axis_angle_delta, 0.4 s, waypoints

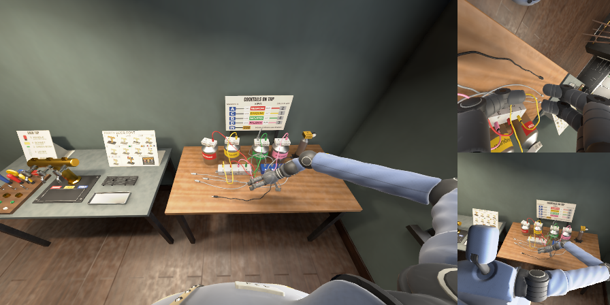R 650 -198 169, 8 70 -71, -41 67 61, 27, tips 0 -25 159, 15 24 160, -15 24 160. Base. Camera 138 -16 971, 72 -5 -70, -8 -100 -1

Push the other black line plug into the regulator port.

position: 0.0 9.3 -2.0; rotation: -0.70 -0.56 0.44 28.8; index: 0.0 0.0 0.0; middle: 0.0 0.0 0.0
